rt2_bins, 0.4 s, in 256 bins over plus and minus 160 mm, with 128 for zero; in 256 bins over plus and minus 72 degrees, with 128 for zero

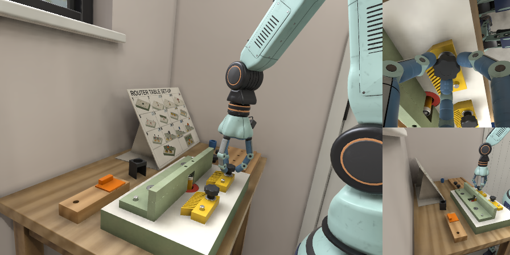R 234 -144 66, 1 0 -100, -58 81 0, 32, tips 0 -23 148, 21 12 148, -21 13 148. Base. Camera 167 481 312, 29 -93 -23, -94 -32 10

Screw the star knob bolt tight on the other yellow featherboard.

0 128 128 128 128 128 121 228 128 136 123 119 123 121 137 122 121 128 128 128
